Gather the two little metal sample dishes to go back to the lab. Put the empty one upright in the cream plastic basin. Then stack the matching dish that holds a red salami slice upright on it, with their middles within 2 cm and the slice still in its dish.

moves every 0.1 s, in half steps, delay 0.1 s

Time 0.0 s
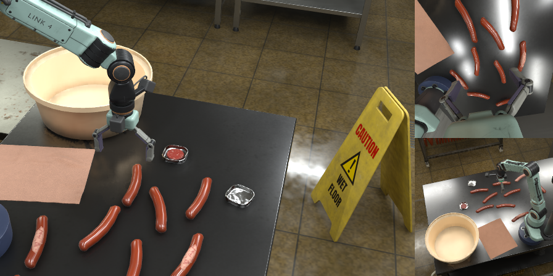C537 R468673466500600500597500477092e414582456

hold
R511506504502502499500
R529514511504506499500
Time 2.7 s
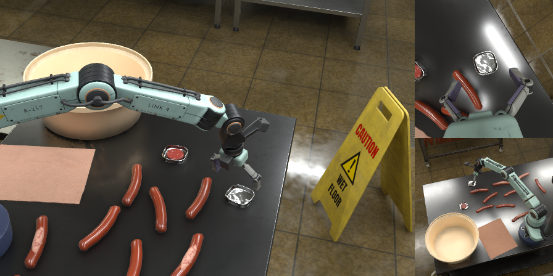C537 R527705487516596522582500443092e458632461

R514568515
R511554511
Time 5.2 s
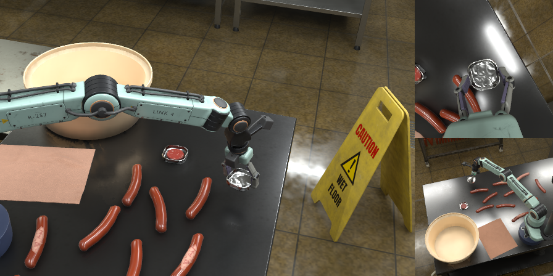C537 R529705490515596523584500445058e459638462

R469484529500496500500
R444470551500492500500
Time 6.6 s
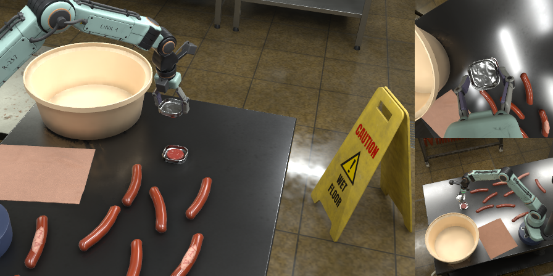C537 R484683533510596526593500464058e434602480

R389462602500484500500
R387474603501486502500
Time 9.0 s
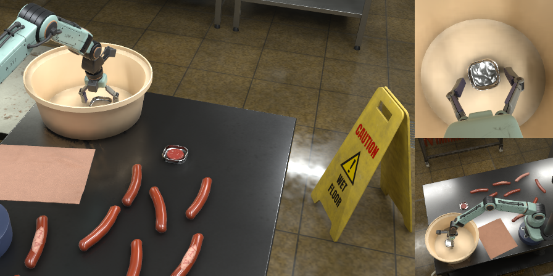C537 R437717576504596527599500486078e420628511

R502478499
R505454496
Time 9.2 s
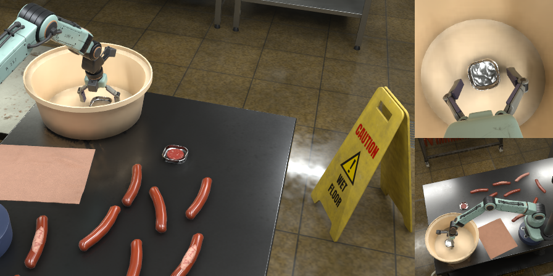C537 R437716576504596527599500486092e420627511

R516422485
R533398471497500500500e512430457
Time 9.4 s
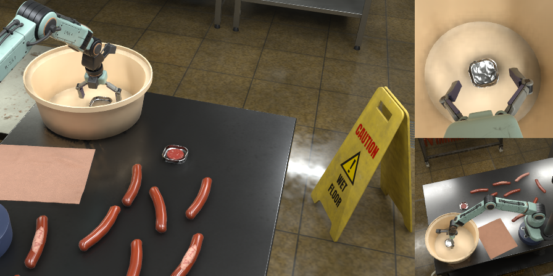C537 R438711576504596527599500486092e420623510

R548380458493500501500
R558374447491500502500
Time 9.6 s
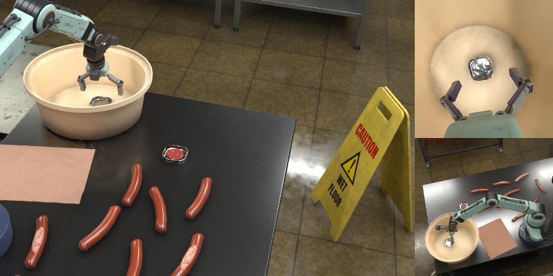C537 R441702573504596526599500486092e422617506

R565376440488500501500
R574382432487500503500
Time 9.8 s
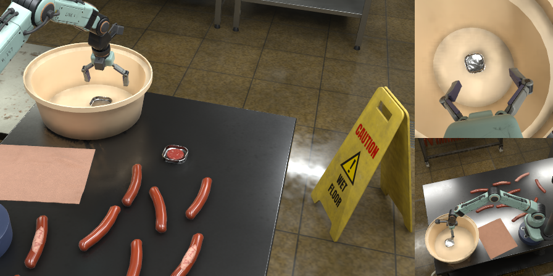C537 R444695570503597524599500486092e422614504

R584398422486500501500
R595416414486500501500
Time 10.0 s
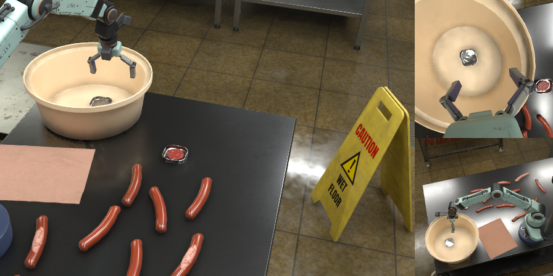C537 R450686564503598521599500486092e423609499

R603444405486500501500
R609474400487500503500
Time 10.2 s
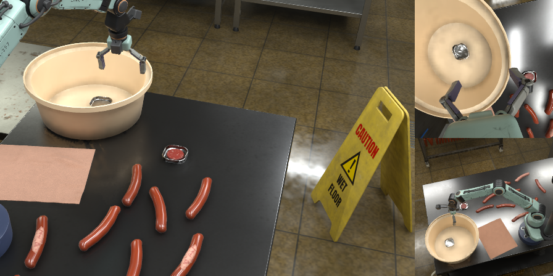C537 R458679557503598517599500486092e424606495

R609508400487500503500
R608538401487500503500
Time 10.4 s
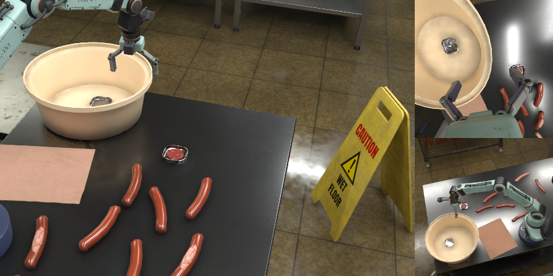C537 R466677550502599514599500486092e426605492

R600568407486500501500
R592586413486500501500
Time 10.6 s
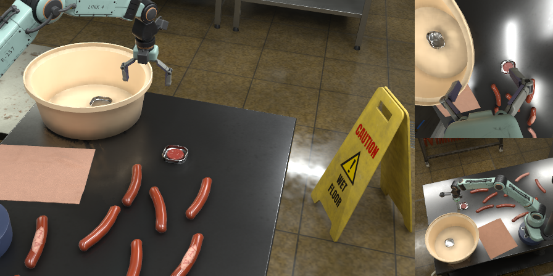C537 R474681542501599510599500486092e430606490

R584598422486500501500
R571600432488500501500
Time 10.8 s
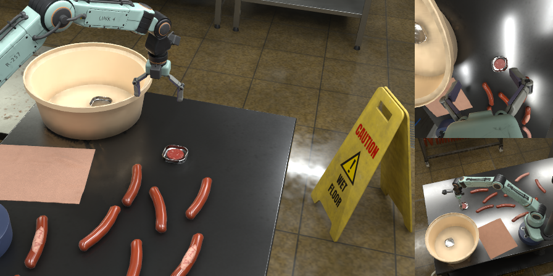C537 R483689534501600506599500486092e436612489

R557586446490500500500
R542568460493500501500
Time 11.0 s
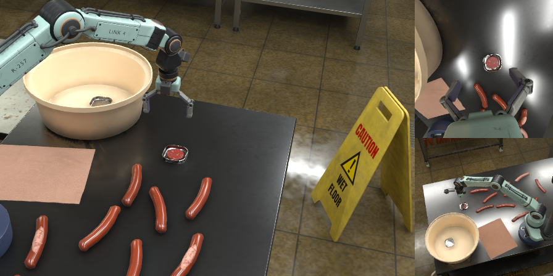C537 R488697529500600503599500486092e440618490

R526546475
R516530485496500501500
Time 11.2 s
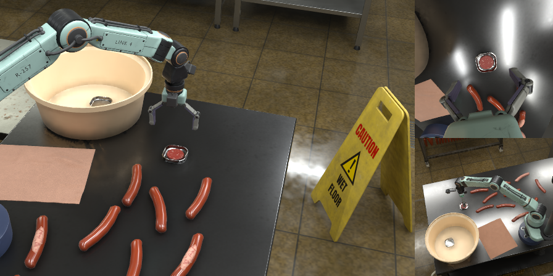C537 R491701526500600501599500486092e442621490

hold
hold
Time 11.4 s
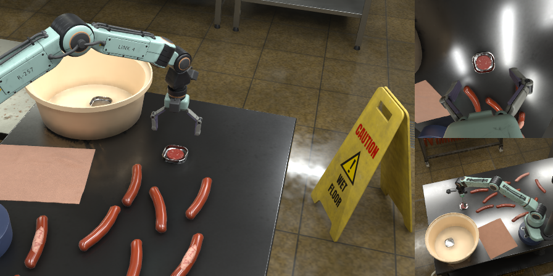C537 R491703526500600500599500486092e443622490

hold
hold
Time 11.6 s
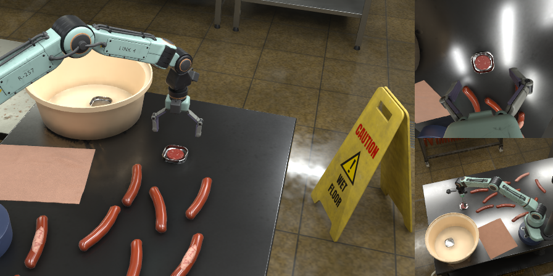C537 R492703525500600500599500486092e443623490

R498520501500504500500
R497540502500510500500
R495562504500514500500
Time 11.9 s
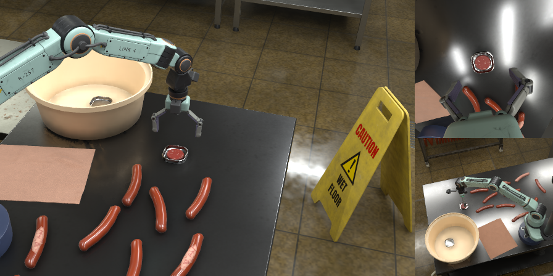C537 R492704525500600500599500486092e443623490

R496572505502516499500
R496570505502512499500
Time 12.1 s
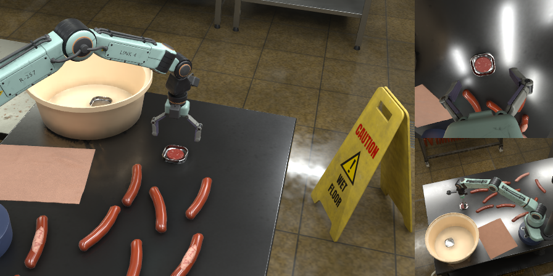C537 R491708526500600500598500482092e443625491

R497556502
R498536501500504500500
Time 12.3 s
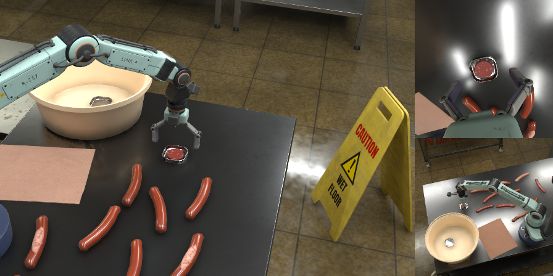C537 R491714526500600500598500479092e444629491

R498518501
hold
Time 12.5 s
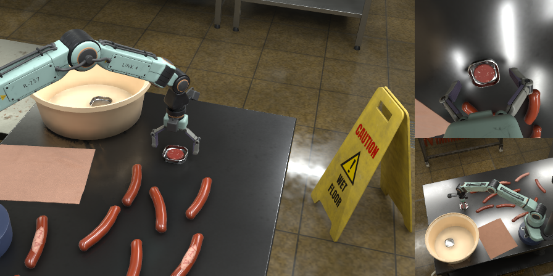C537 R491718526500600500597500477092e445632492

R500502500500500500464
hold
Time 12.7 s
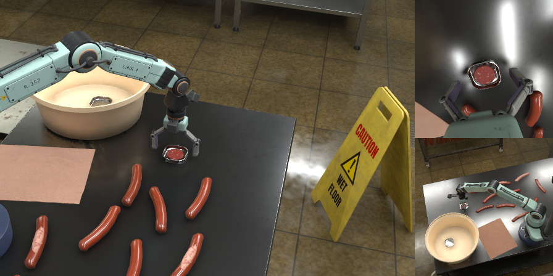C537 R491718526500600500597500477092e445632492

R500500500
hold
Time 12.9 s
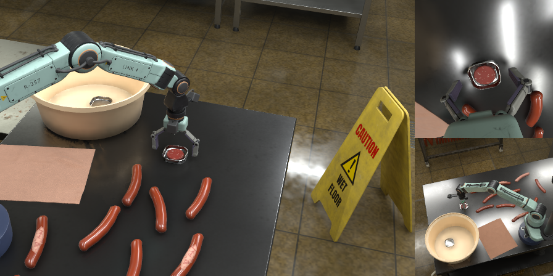C537 R491718526500600500597500477078e445632492

hold
hold
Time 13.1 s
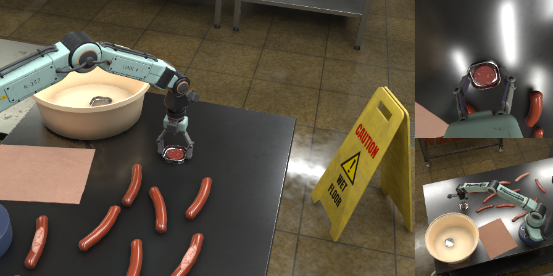C537 R491718526500600500597500477060e445632492

R500500500
R500488500
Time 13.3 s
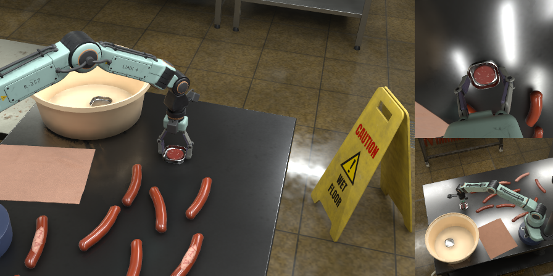C537 R491718526500600500597500477058e445632492

R500474500
R500452500
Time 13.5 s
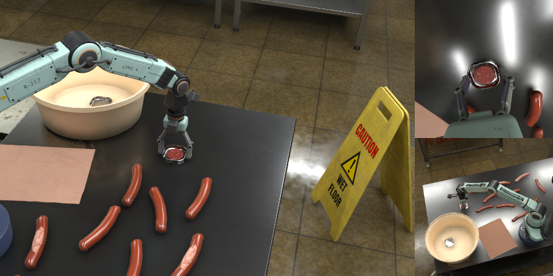C537 R491717526500600500597500477058e445631492

R500440500
R500440500
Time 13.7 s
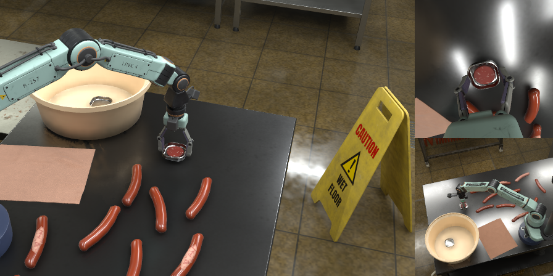C537 R491715526500600500597500477058e444630492

R500448500
R500466500
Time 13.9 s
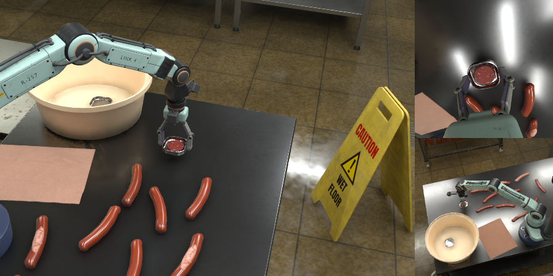C537 R491710526500600500597500477058e444626491

hold
hold
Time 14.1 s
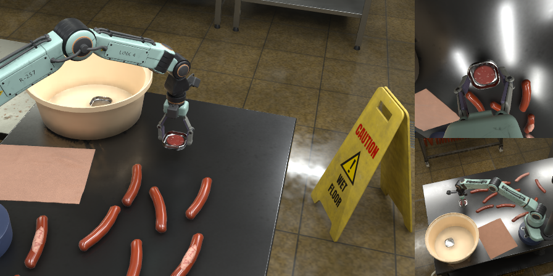C537 R491706526500600500597500477058e443624491

hold
hold
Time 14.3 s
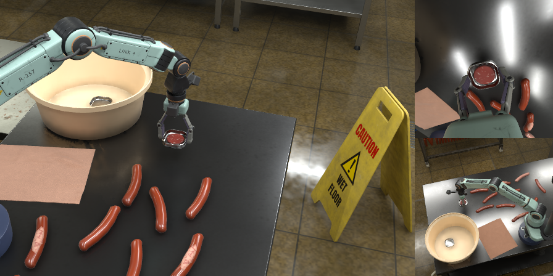C537 R491706526500600500597500477058e443624490

R492482506
R485460514
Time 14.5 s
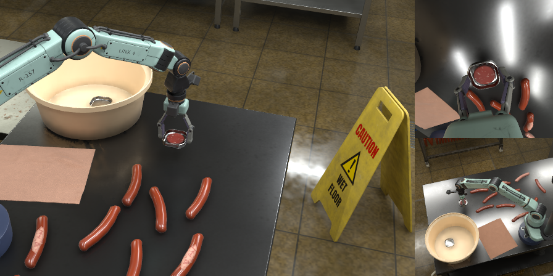C537 R491706526500600500597500477058e443624490

R471430528500498500500
R458406540500496500500
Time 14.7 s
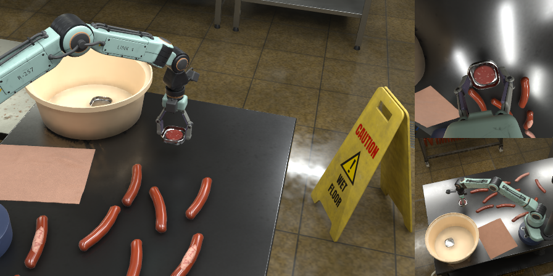C537 R490702527500600500597500477058e442622490

R444390551
R434386562500496500500
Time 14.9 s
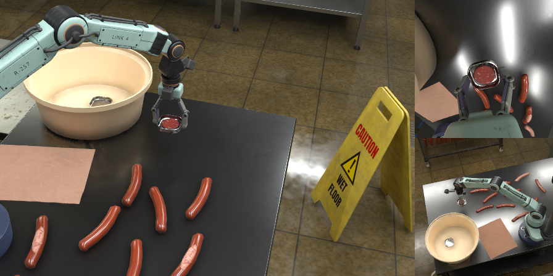C537 R485693532500600500598500478058e438616491

R421398571500496500500
R411414582500496500500
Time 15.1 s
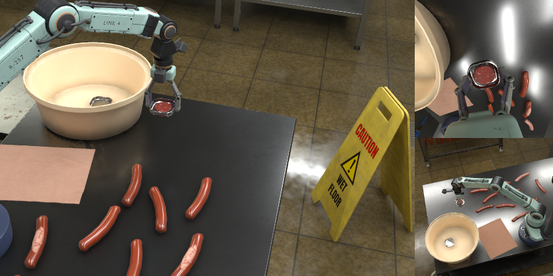C537 R480684537500600500598500479058e433612493

R400444590500496500500
R395474597500496500500
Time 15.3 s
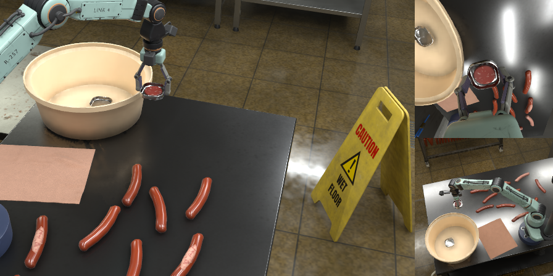C537 R472678544500600500598500480058e429610495

R391506598500494500500
R392530599
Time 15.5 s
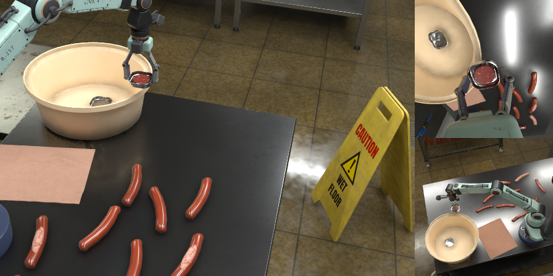C537 R464678552500600500598500482058e425611499

R392548596500494500500
R397560595
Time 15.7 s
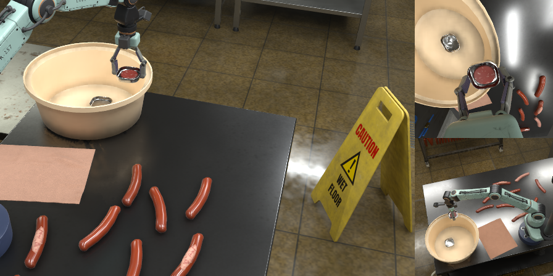C537 R456681559500600500599500483058e422614504

R402566589500496500500
R410566580500496500500
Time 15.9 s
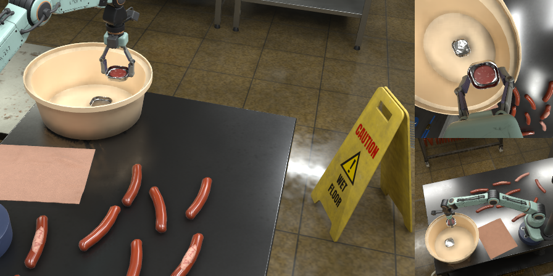C537 R450685565500600500599500484058e420616506

R426556565
R444544549
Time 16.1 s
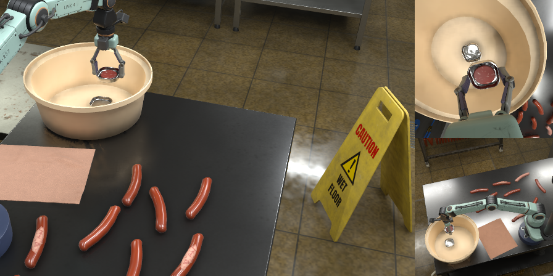C537 R442691573500600500599500485058e415625513

R465530533501498502500
R478518520
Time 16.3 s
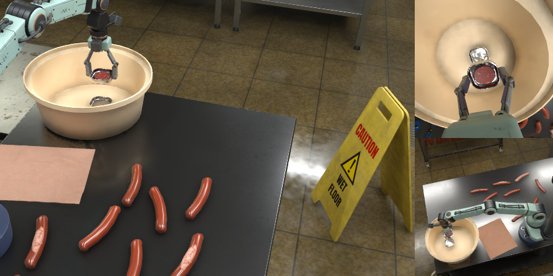C537 R439693575500600500599500485058e414627514

hold
hold
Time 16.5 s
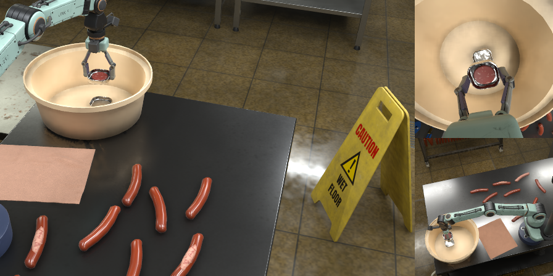C537 R437694577500600500599500486058e413629515

hold
hold
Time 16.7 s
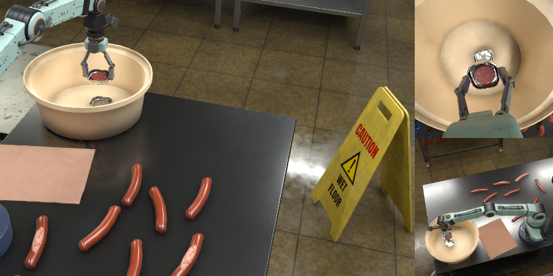C537 R437695577500600500599500486058e413630516

hold
R500520500
R500542500
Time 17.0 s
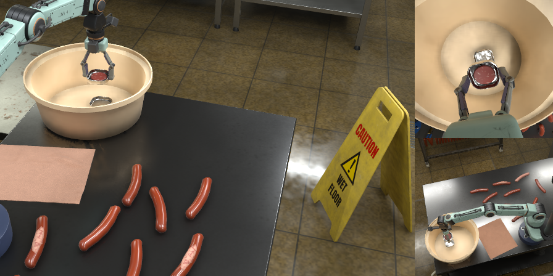C537 R437695577500600500599500486058e413630516

R500572500
R502588499
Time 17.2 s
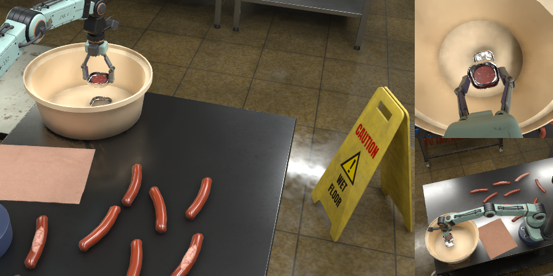C537 R437700577500600500599500486058e413633516

R502584499
R502570499
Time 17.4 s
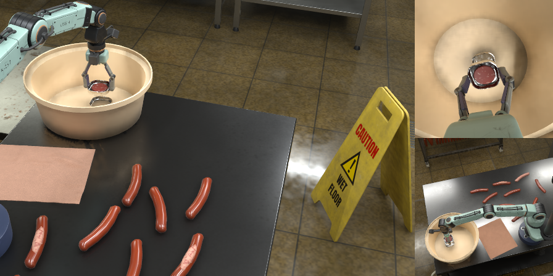C537 R437707577500600500599500486058e414637517

R500548500
R500532500
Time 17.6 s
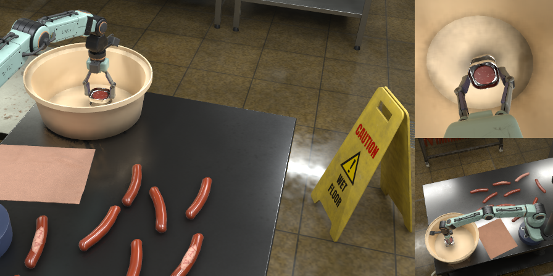C537 R437711577500600500599500486058e414639517

hold
hold
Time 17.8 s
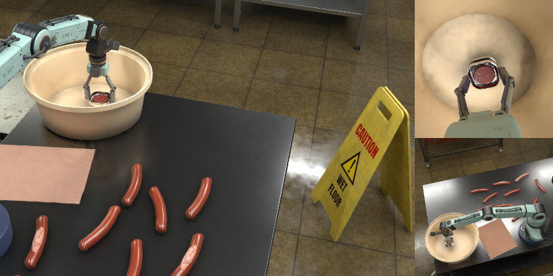C537 R437713577500600500599500486058e414641517

hold
hold
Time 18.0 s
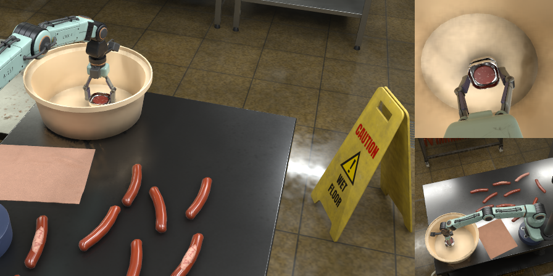C537 R437714577500600500599500486058e414641517

R500500500500500500520
hold
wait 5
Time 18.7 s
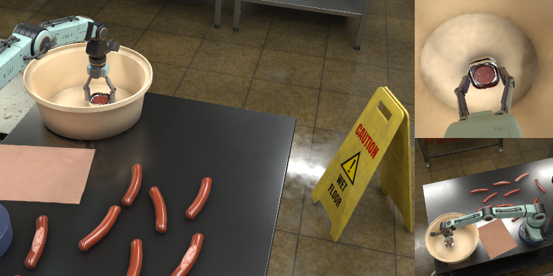C537 R437714577500600500599500486065e414641517

hold
R501498502500500500514
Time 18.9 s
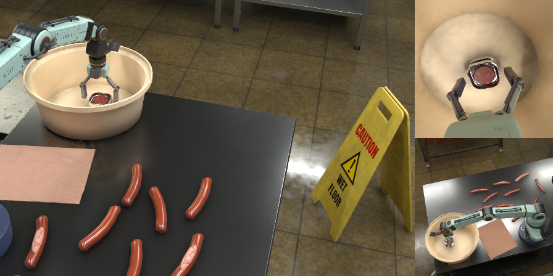C537 R437714577500600500599500486078e414641517

R501484502
R500464500
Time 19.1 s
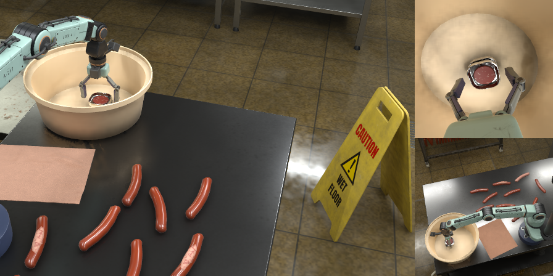C537 R437713577500600500599500486085e414641517

R500432500
R500406500
